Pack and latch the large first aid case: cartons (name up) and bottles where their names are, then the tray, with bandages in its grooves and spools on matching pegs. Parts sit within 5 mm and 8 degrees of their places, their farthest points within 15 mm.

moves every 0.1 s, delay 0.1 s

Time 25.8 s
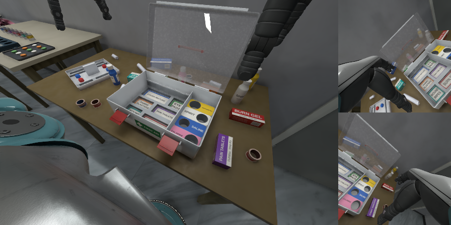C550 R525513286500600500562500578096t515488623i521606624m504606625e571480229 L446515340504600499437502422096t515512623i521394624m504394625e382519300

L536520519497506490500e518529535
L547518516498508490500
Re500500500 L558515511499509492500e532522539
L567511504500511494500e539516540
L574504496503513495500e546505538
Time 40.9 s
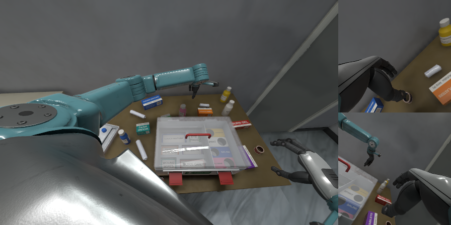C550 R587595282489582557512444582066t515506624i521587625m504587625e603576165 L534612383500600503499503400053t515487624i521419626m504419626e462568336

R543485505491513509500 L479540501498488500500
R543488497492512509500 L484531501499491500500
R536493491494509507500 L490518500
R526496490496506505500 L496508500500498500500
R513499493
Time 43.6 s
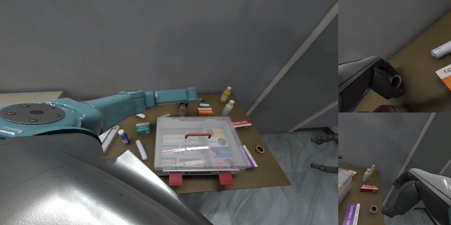C550 R613587282485589542543467584066t515506624i521587625m504587625e609568169 L523643384500600500521500402034t515479624i521430626m504430626e462578330

Lt500498500i500501500m500501500
Lt500493499i500502499m500501499
Lt501488497i500504498m500501498
L500499501i500506498m500503498
L499493501t501489498i499508499m500505499
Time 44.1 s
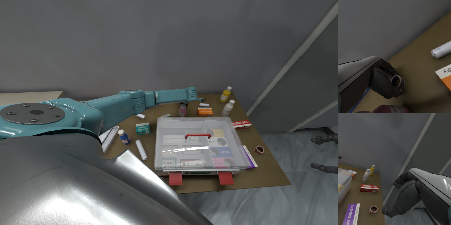C550 R613587282485589542543467584066t515506624i521587625m504587625e609568169 L523643384500600500521500402031t515477624i521432625m504431625e462578330

L497486502i499508498
L489482507500500499500
L481480510501501499500i500507498
L471477511502502498500
L464474507502504497500
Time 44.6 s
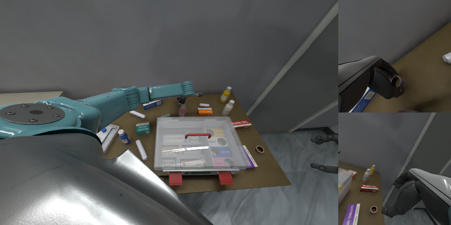C550 R613587282485589543543467584066t515506624i521587625m504587625e609568169 L517634387501600501520501402030t515478624i521433625m504432626e456576332

L463475497502504496500e448486504
L467479485503504496500e450486499
L476482472503504496500e456489495
L484484462503505497500e464492493
L494486457502505497500e476495494
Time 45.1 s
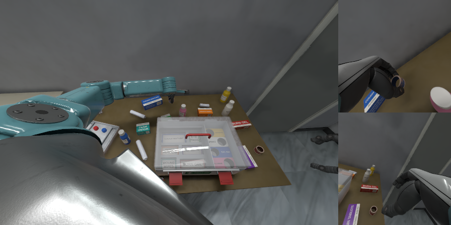C550 R614587282485589543543467584066t515506624i521587625m504587625e609568169 L501623380509599507513505401030t515478624i521433625m504432626e431570333

L503489459502504497500e487499496
L507492467501502498500
L507495477500501499500
L505497488
hold
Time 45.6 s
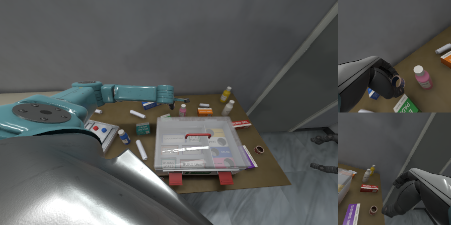C550 R613587282485589542543467584066t515506624i521587625m504587625e609568169 L502618364513599509508508401030t515478624i521433625m504432626e424570331

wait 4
L501500500
hold
hold
hold
B500499503
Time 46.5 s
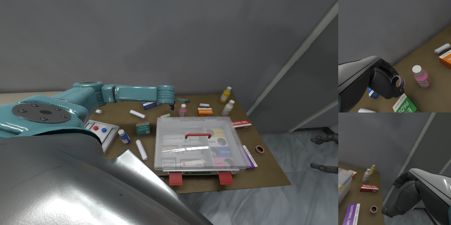C550 R614587282485589542543467584066t515506624i521587625m504587625e609568169 L503618363513599509508508401030t515478624i521433625m504432626e425570331

B500499511
B500500523
R500500501 B500500535
L499501500 B501500545
B501500554
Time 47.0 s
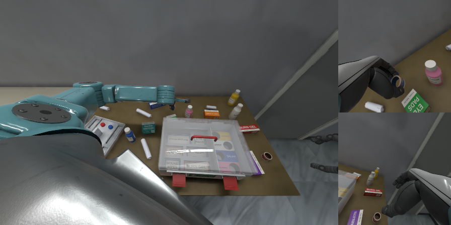C550 R614587282485589542543467584066t515506624i521587625m504587625e609568169 L503618363513599509508508401030t515478624i521433625m504432626e425570331

B500500563
B500500569
B500500573
B501500575
B501500575
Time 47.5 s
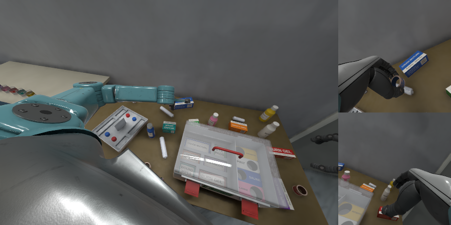C550 R614587282485589542543467584066t515506624i521587625m504587625e608568166 L503618363513599509508508401030t515478624i521433625m504432626e428570333

B501500573
B500500570
B500500565
B500500557
B500500548
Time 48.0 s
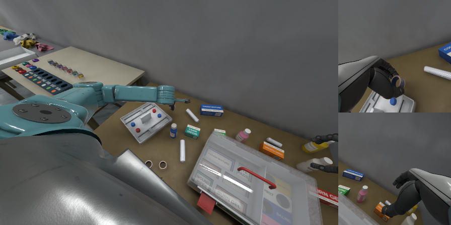C550 R614587282485589542543467584066t515506624i521587625m504587625e608568167 L503618363513599509508508401030t515478624i521433625m504432626e428570333

B501500538
B501500527
B500500516
hold
hold
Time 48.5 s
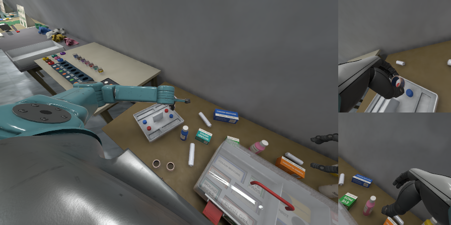C550 R614587282485589542543467584066t515506624i521587625m504587625e609568169 L503618363513599509508507401030t515478624i521433625m504432626e425570331

hold
hold
hold
R502507501t500503500i500498500m500498500 L499506500
R505516502t500504500i500497500m500499500 L499512500
